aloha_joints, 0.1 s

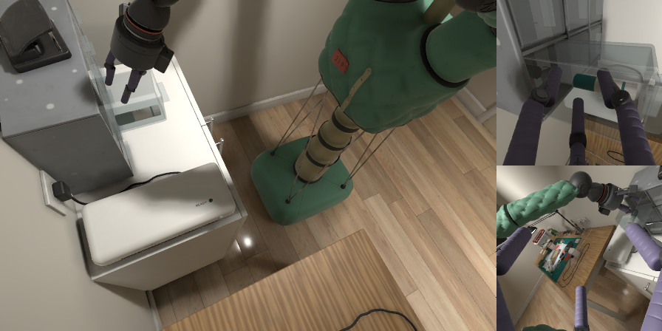R joints 46 -3 22 118 77 77 44, 443 -282 515, 67 74 -7, 71 -67 -23, 102. L joints -19 75 -7 55 -34 41 151, 780 -66 282, 42 -7 -91, -84 -42 -36, 44. Torso joints 394. Camera 774 385 767, -30 -35 -89, -90 42 14
[-0.324, 1.311, -0.114, 0.957, -0.591, 0.724, 2.630, 0.43, 0.798, -0.056, 0.390, 2.059, 1.341, 1.342, 0.760, 1.00, 0.394]

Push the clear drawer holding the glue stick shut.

[-0.352, 1.105, -0.066, 1.184, -0.637, 0.666, 2.677, 0.04, 0.798, -0.057, 0.390, 2.060, 1.341, 1.341, 0.759, 1.00, 0.394]
